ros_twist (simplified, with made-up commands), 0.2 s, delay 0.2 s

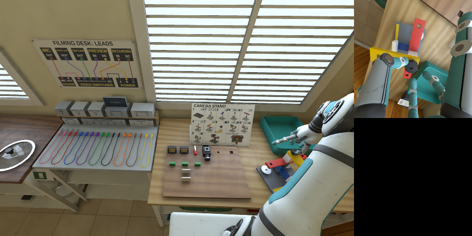R 496 -410 1047, -1 1 -100, 91 -41 -1, 46, tips 0 -30 147, 113 -37 129, 19 25 146, -18 25 146, -113 -37 129. Base. Camera 24 186 1720, 70 3 -71, 4 -100 0

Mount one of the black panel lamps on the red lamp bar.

twist: {linear: {x: 0.046, y: 0.255, z: -0.048}, angular: {x: -0.07, y: 0.07, z: 0.14}}
gripper: {position: 0.031}
thumb: {thumb_x: 0.000, thumb_y: 0.013, thumb_z: -0.002}
index: {index_x: 0.000, index_y: 0.000, index_z: 0.000}
middle: {middle_x: -0.007, middle_y: -0.009, middle_z: 0.000}
ring: {ring_x: 0.006, ring_y: -0.009, ring_z: 0.000}
little: {little_x: 0.000, little_y: 0.000, little_z: 0.000}
cmd_vel: {linear: {x: 0.000, y: 0.000}, angular: {z: 0.00}}
